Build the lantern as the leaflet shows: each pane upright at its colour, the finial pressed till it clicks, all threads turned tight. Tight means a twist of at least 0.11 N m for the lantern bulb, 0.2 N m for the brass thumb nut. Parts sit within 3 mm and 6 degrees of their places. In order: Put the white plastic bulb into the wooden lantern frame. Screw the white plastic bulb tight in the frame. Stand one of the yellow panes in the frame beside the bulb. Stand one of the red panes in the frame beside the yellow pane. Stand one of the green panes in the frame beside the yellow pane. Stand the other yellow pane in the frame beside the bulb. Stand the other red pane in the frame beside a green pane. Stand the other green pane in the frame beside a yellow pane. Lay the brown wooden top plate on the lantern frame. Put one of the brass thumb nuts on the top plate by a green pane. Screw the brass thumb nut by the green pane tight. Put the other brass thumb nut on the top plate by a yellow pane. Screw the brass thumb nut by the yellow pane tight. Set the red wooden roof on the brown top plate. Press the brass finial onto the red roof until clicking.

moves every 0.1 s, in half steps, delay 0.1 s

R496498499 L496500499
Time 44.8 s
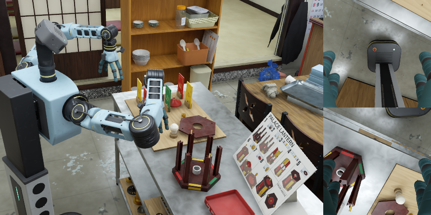C531 R497714568500600500429500571112t519434631i519566631m481566631r481434631e489675494 L439699655500600500571500429112t519566631i519434631m481434631r481566631e366656675

R496494499 L496494499
R498482499e501482503 L497482501e502484501
R497466501e501464503 L497466501e502466501
R497448501e501448503 L496448501e502450501
R496436499e501440503 L496436499e501442498
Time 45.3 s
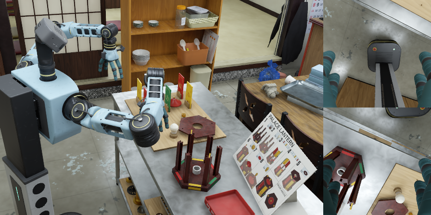C531 R497712568500600500429500571112t519434631i519566631m481566631r481434631e489672494 L440697655500600500571500429112t519566631i519434631m481434631r481566631e366654675

R496430499e501438503 L496430499e501440498
R496434499e501438503 L496434499e503442499
R497440501e501440503 L498440499e503444499
R497444501e501442503 L498446499e502446501
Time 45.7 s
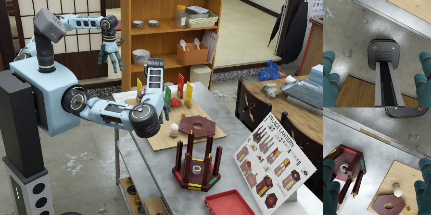C531 R497701568500600500429500571112t519434631i519566631m481566631r481434631e489663494 L439686655500600500571500429112t519566631i519434631m481434631r481566631e366644674

R497444501e501444503 L497446501e502446501
R496448499e500444500 L496448501e500446500
R496456499e500448500 L496458499e499450502
R496472499e500464500 L496474499e499466502
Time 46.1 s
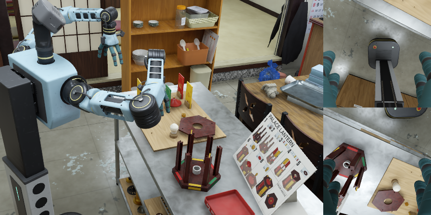C531 R497692568500600500430500571112t519434631i519566631m481566631r481434631e489653494 L440677655500600500571500429112t519566631i519434631m481434631r481566631e366635674

hold
hold
hold
hold
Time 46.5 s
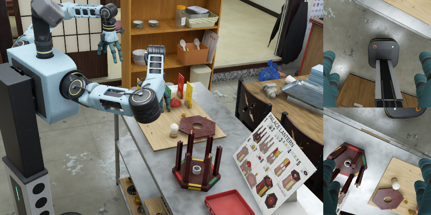C531 R497689568500600500430500571112t519434631i519566631m481566631r481434631e489649494 L439674655500600500571500429112t519566631i519434631m481434631r481566631e366630675

hold
hold
B505503504
B514509513
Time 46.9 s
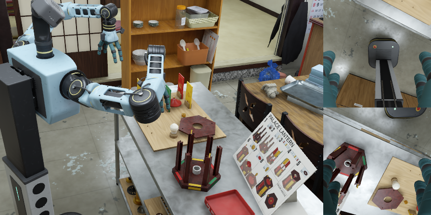C531 R497689568500600500429500571112t519434631i519566631m481566631r481434631e489649494 L439674655500600500571500429112t519566631i519434631m481434631r481566631e366630675

L498500506 B525517524
B534524533
B542530539
B546533543
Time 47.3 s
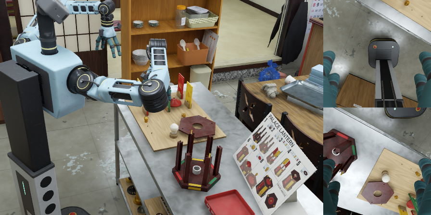C531 R498688591500600500424500565112t519434631i519566631m481566631r481434631e495648513 L434673673500600500576500435112t519566631i519434631m481434631r481566631e361630685

B547533545
B545532544
B541529539
B534524532
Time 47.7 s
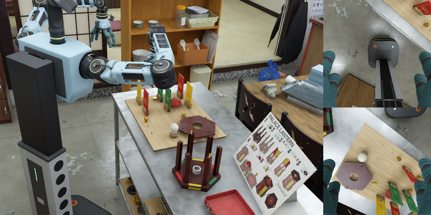C531 R497689633500600500416500554112t519434631i519566631m481566631r481434631e504649554 L422674706500600500584500446112t519566631i519434631m481434631r481566631e348630706

B525517524
B514509514
hold
hold
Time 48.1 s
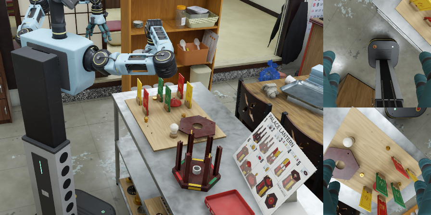C531 R493688653500600499413500549112t519434631i519566631m481566631r481434631e506649577 L414674720500600499587500451112t519566631i519434631m481434631r481566631e339630717

hold
L500500500
hold
hold
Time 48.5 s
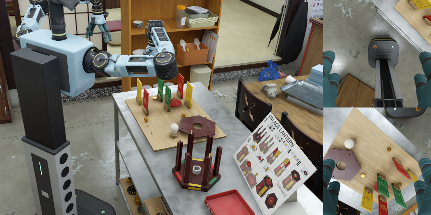C531 R494688650500600500413500549112t519434631i519566631m481566631r481434631e506649576 L416673717500600500587500451112t519566631i519434631m481434631r481566631e340630717

hold
hold
hold
hold
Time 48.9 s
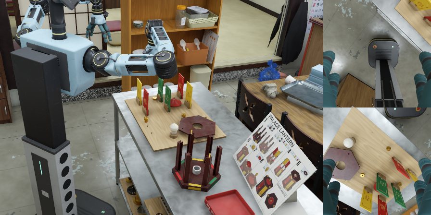C531 R494688651500600500413500549112t519434631i519566631m481566631r481434631e506649577 L415674718500600500587500451112t519566631i519434631m481434631r481566631e339630717

hold
hold
hold
E493501
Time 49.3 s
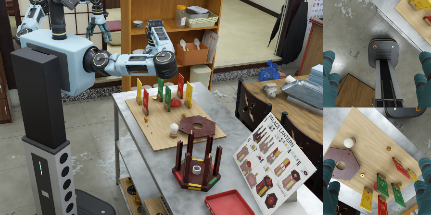C531 R494689651500600500413500549112t519434631i519566631m481566631r481434631e506649577 L415674718500600500587500451112t519566631i519434631m481434631r481566631e340630717

E470503
E438507
E409511
E396513
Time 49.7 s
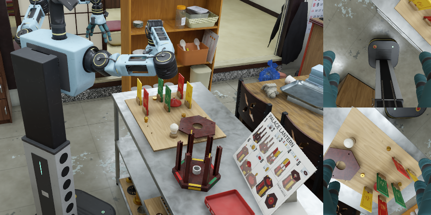C531 R494688650500600500413500549112t519434631i519566631m481566631r481434631e506649577 L415674718500600500587500451112t519566631i519434631m481434631r481566631e339630717

E404512
E431508
hold
hold
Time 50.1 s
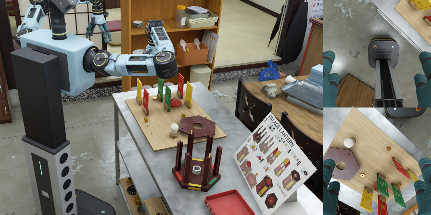C531 R494689651500600500413500549112t519434631i519566631m481566631r481434631e506649577 L415674718500600500587500451112t519566631i519434631m481434631r481566631e340630717

hold
hold
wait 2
R498496498500498500500
R504488496500490500500
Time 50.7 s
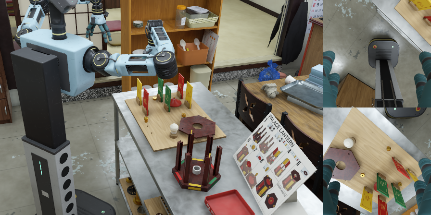C531 R494689651500600500413500549112t519434631i519566631m481566631r481434631e506649577 L415674718500600500587500451112t519566631i519434631m481434631r481566631e340630717

R514480493500478498500t500506500i500494500m500494500r500506500
R531480485500454498500t500512500i500488500m500488500r500512500
R545486480500434498500t500512500
R553494472500416500500t500511500i500489500m500489500r500511500
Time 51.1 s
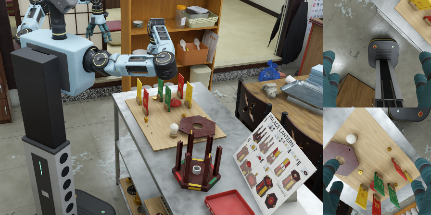C531 R497686649500600500406500534100t519442632i519558632m481558632r481442632e506649576 L415674718500600500587500451112t519566631i519434631m481434631r481566631e340630717

R559498470500408500500t500511500i500489500m500489500r500511500
R561500468500402500500t500511500i500489500m500489500r500511500
R563500470500400498500t500511500i500489500m500489500r500511500
R563504470500400498500t500510500i500489500m500489500r500510500
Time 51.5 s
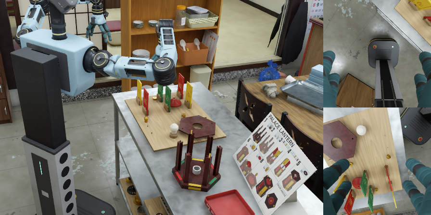C531 R508686645499600500402499482074t519456631i519546632m481546632r481454632e505654572 L415674718500600500587500451112t519566631i519434631m481434631r481566631e339630717

R561510470500402498500t500504500i500496500m500496500r500504500
R561524468500402498500t500504500i500496500m500496500r500504500
R559540470500404498500t500501500i500500499m500500499r500500499
R551568474500416498500t500509498i500486498m500486498r500514498
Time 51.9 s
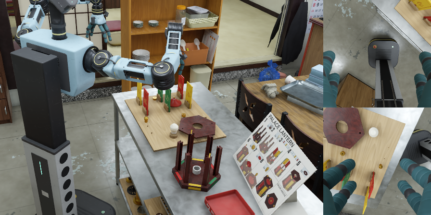C531 R518688640499600500427499431060t519463631i519539632m481539632r481460632e504657569 L415674718500600500587500451112t519566631i519434631m481434631r481566631e339630717

R541594480500434498500t500501500i500497500m500497500r500503500
R525614487500458498500t500509498i500485498m500485498r500515498
R510624492t500496500i500504500m500503500r500497500
R500628496t500497500i500504500m500504500
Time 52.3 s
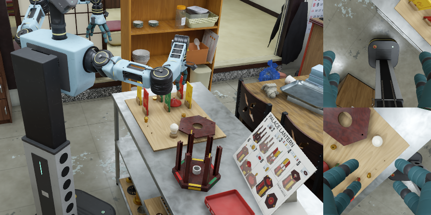C531 R525704637499600500456499410045t519469630i519530631m481530631r481470630e502662566 L415674718500600500587500451112t519566631i519434631m481434631r481566631e339630717

R496630498r500493501
R496630500
R496632500
R496632500
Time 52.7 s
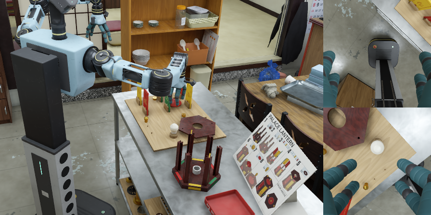C531 R526726637499600499458499409055t519465631i519535631m481535631r481464631e502663564 L415674718500600500587500451112t519566631i519434631m481434631r481566631e339630717

R496628498
R494610498
R494584498
R494552498
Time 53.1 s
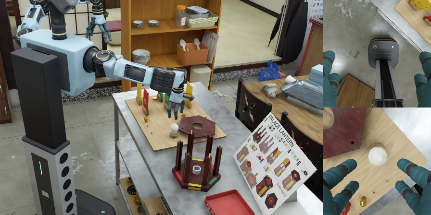C531 R526746637499600499458499409055t519464631i519536631m481536631r481464631e504662568 L415674718500600500587500451112t519566631i519434631m481434631r481566631e339630717

hold
hold
hold
hold
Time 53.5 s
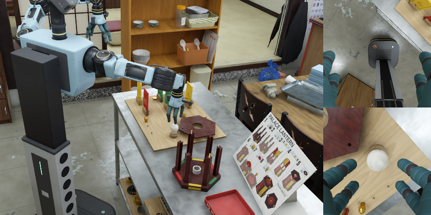C531 R525751636499600500457500410055t519464631i519536631m481536631r481464631e505662571 L415674718500600500587500451112t519566631i519434631m481434631r481566631e339630717

hold
hold
hold
R496496500
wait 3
R496516498500500498500
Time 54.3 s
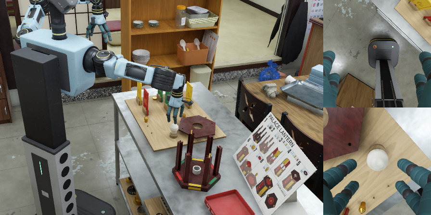C531 R525751636500600500457500410055t519464631i519536631m481536631r481464631e505662570 L415674718500600500587500451112t519566631i519434631m481434631r481566631e339630717

R496534498t500505500i500495500m500495500r500505500
R496550498
R496556498t500505500r500505500e509506528
R496556498t500501500i500499500m500499500r500502500e507512530
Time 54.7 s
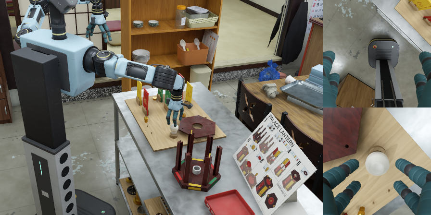C531 R525756636500600500457500410048t519468631i519532631m481532631r481467631e506662573 L415674718500600500587500451112t519566631i519434631m481434631r481566631e339630717

R496550498t500505499i500493499m500493499r500508498e505514524
R496532500t500502500i500498500m500497500r500502500
Rt500505500i500493499m500493499r500508499
Rt500499501i500501501m500501501r500499501
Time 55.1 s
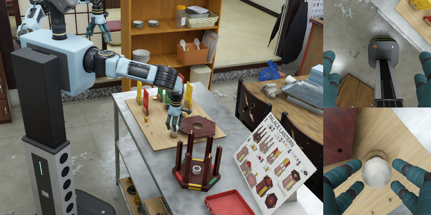C531 R525764636500600500457500410041t519472630i519528631m481528631r481472631e507664577 L415674718500600500587500451112t519566631i519434631m481434631r481566631e339630717

Rt500505501i500495501m500495501r500505501
Ri500491501m500494501r500504501
Rt500505500i500495500m500495500r500505500
Rt500506500i500494500m500494500r500506500
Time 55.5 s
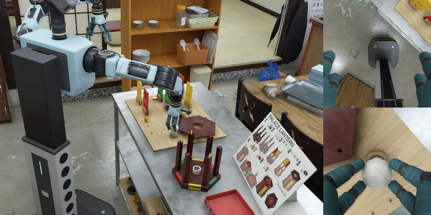C531 R525764636500600500457500410030t519476631i519523631m481523631r481476632e507664577 L415674718500600500587500451112t519566631i519434631m481434631r481566631e339630717

Rt500504499i500496499m500496499r500505499
Rt500507498i500490497m500490497r500510497
Rt500509497i500485495m500486495r500514495
Ri500485495m500486495r500514495
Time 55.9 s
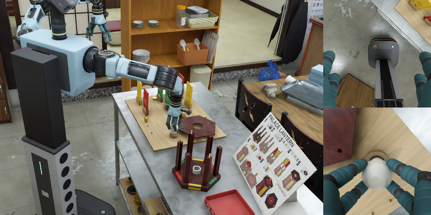C531 R525765636500600500457500410024t519480631i519520631m481520631r481480631e507664577 L415674718500600500587500451112t519566631i519434631m481434631r481566631e339630717

Rt500508497
Rr500514495
Ri500486495m500487496
hold
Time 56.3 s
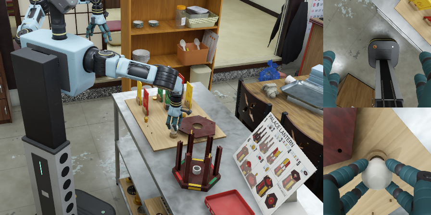C531 R525765636500600500457500410022t519481630i519519631m481519630r481481631e507664577 L415674718500600500587500451112t519566631i519434631m481434631r481566631e339630717

Ri500485494m500486495r500515494
Rt499508497
hold
R498488498
R498470498
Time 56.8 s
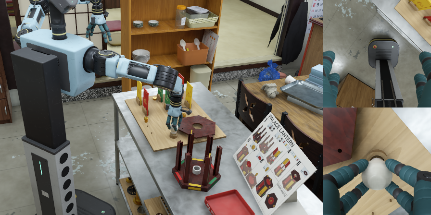C531 R525764636500600500457500410021t519481630i519519631m481519630r481481630e507664577 L415674718500600500587500451112t519566631i519434631m481434631r481566631e339630717

R498440500
R498406500
R498378498500498500500i500484494m500485495
R498362492500494500500t500510497i500482493m500483493r500517493
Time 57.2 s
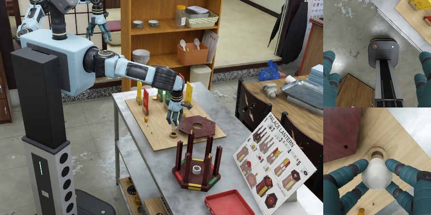C531 R525754636501600500457501410021t519481630i519519631m481519630r481481630e505663572 L415674718500600500587500451112t519566631i519434631m481434631r481566631e339630717

R503356480500486500500r500518493
R507358466498478500500
R514366448498464502500
R521376429498450502500e464512449
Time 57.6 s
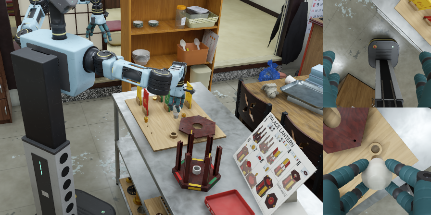C531 R526731633501600501465501406021t519482630i519518631m481518630r481481630e501662563 L415674718500600500587500451112t519566631i519434631m481434631r481566631e339630717

R527394409498436502500
R532414393498422500500
R536438381498414500500
R539458373498408500500
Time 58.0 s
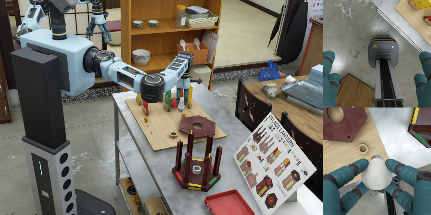C531 R531714618500600501502501400021t519482630i519518631m481518630r481481630e494664553 L415674718500600500587500451112t519566631i519434631m481434631r481566631e340630717

R541474371498406500500e452516456
R541486369498406500500e453518462
R541494369498406500500
R539498369498406500500
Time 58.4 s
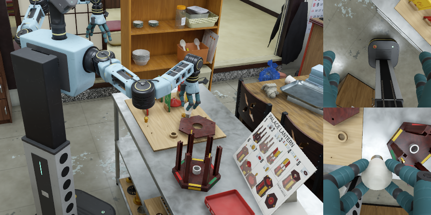C531 R538710597500600501552501415021t519482630i519518631m481518630r481481630e485667545 L415674718500600500587500451112t519566631i519434631m481434631r481566631e339630717

R541500367498406500500
R541500367498404498500e473500481
R539514375498410498500e482498487
R534540389498420498500e486506491
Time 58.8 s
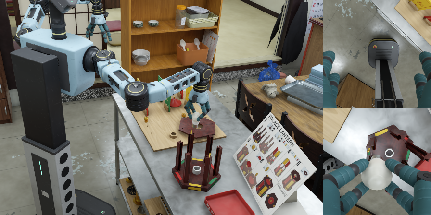C531 R546710576500600501589501454021t519482630i519518631m481518630r481481630e479667540 L415674718500600500587500451112t519566631i519434631m481434631r481566631e339630717

R525558415498438500500
R514564446498462500500t499509497i501481492r501518493
R505550472498480498500
R500528490
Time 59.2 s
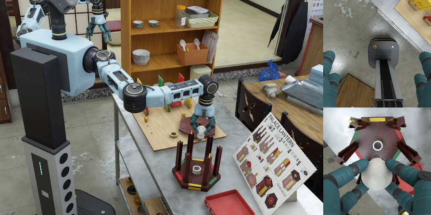C531 R550719563499600500599501485021t519482630i519518630m481518630r481481630e477667539 L415674718500600500587500451112t519566631i519434631m481434631r481566631e339630717

R496510496
hold
R496500498500500500500
hold
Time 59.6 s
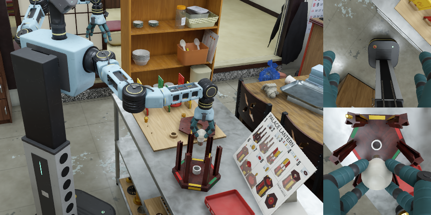C531 R550721562500600500599500487021t519482630i519518630m481518630r481481630e477668539 L415674718500600500587500451112t519566631i519434631m481434631r481566631e339630717

hold
R498520502
R496544502
R496578502e502516504
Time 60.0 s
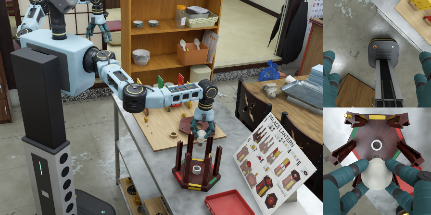C531 R550723562500600500599500487021t519482630i519518630m481518630r481481630e477668539 L415674718500600500587500451112t519566631i519434631m481434631r481566631e339630717

R496602500e508524508
R496620500e508526510
R498622500e513526515
R496606498
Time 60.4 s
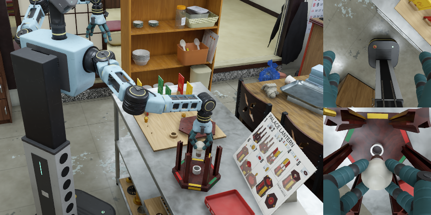C531 R550741562499600500599501487021t519482630i519518630m481518630r481481630e478671540 L415674718500600500587500451112t519566631i519434631m481434631r481566631e339630717

R496584498
R496558498
R496540498
R496530498
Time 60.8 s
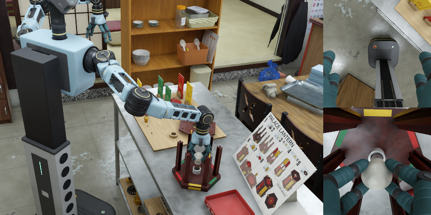C531 R550755562499600500599500487021t519482630i519518630m481518630r481481630e480674542 L415674718500600500587500451112t519566631i519434631m481434631r481566631e339630717

R498524498
R498516498
R498506498
Ri501482492m501483494r501518493
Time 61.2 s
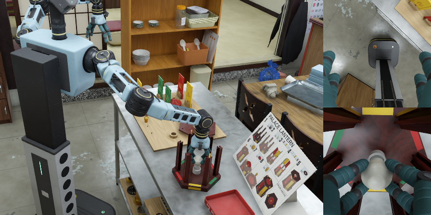C531 R550759562500600500599500487020t519481630i519518630m481518630r481481630e482674543 L415674718500600500587500451112t519566631i519434631m481434631r481566631e339630717

Ri501482493m501483494r501518493
Rt499509498i501482493m501483494r501518493
Ri501482493m501483494r501518493
R496500498500516500500i501482493m501483494r501518493e498508500
R498500500500546500500t499509497i501482492m501483493r501518493
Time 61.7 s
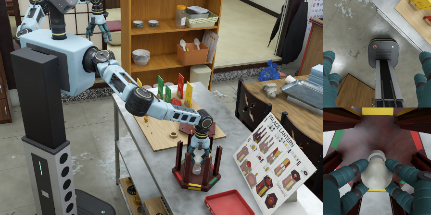C531 R550759562500600500599500486021t519481630i519518630m481518630r481481630e482674544 L415674718500600500587500451112t519566631i519434631m481434631r481566631e340630717

R498500500500580500500i501482492m501483493r501518493
R498500498500610500500i501482492m501483493r501518493e494506500
R496500498500630498500i501482492m501483493r501518493
R496502500500640498500i501482493m501483494r501518493e494514500
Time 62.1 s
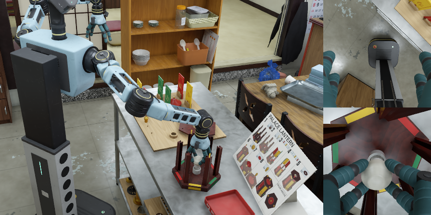C531 R550759562500600500583500444021t519481630i519518630m481518630r481481630e481675544 L415674718500600500587500451112t519566631i519434631m481434631r481566631e340630717

R498500500500642498500i501482493m501484494r501518493
R498500500500644500500i501482492m501483493r501518493e494514502
R498500500502644500500i501482492m501483493r501518493
R498500500500644500500i501482492m501483493r501518493e496514502
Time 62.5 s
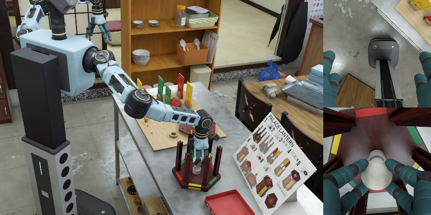C531 R550759562500600500515500401021t519481630i519518630m481518630r481481630e481677543 L415674718500600500587500451112t519566631i519434631m481434631r481566631e340630717

R498500500500644500500i501482492m501483493r501518493
R498500500500642500500i501482492m501483493r501518493e496512502
R498500500500642500500i501482492m501483493r501518493
R498500500500644500500i501482492m501483493r501518493e496514504
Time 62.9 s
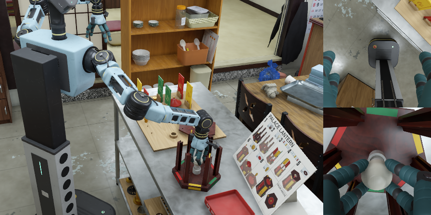C531 R550759562500600500438500422021t519481630i519518630m481518630r481481630e480679544 L415674718500600500587500451112t519566631i519434631m481434631r481566631e340630717

R498500500500644500500i501482492m501483493r501518493
R498500500500644500500i501482493m501483494r501518493e496518504
R498500498500644500500i501482492m502483493r502518493
R498500498500644500500i501482492m502483493r502518493e496518504
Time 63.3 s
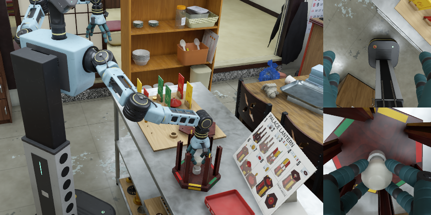C531 R550759562500600500400500493021t519481630i519518630m481518630r481481630e479681544 L415674718500600500587500451112t519566631i519434631m481434631r481566631e340630717

R498500498500642500500i502482492m502483493r502518493e496520506
R498500498500642500500i502482493m502483494r502518493
R498500498500644500500i502482493m502483494r502518493e498522508
R498500498500644500500i502482492m502483493r502518493
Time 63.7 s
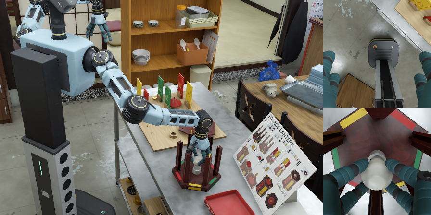C531 R550759562500600500427500568021t519481630i519518630m481518630r481481630e478684544 L415674718500600500587500451112t519566631i519434631m481434631r481566631e340630717

R498500498500644500500i502482492m502483493r502518493e496524508
R498500498500644500500i502482492m502483493r502518493
R498500498500644500500i502482492m502483493r502518493e494524510
R498500498500644500500i502482492m502483493r502518492
